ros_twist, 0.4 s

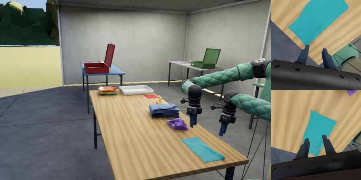R 754 -65 134, -2 7 -100, -82 -57 -3, 39. L 652 75 134, 10 -5 -99, -82 -57 -6, 39. Base. Camera 1445 907 644, -29 -92 -25, -96 29 3

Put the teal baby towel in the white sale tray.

right_twist: {linear: {x: 0.036, y: 0.046, z: -0.033}, angular: {x: 0.04, y: 0.11, z: 0.62}}
right_gripper: {position: 0.046}
left_twist: {linear: {x: -0.003, y: -0.045, z: -0.031}, angular: {x: -0.11, y: 0.04, z: 0.60}}
left_gripper: {position: 0.046}
cmd_vel: {linear: {x: 0.000, y: 0.000}, angular: {z: 0.000}}
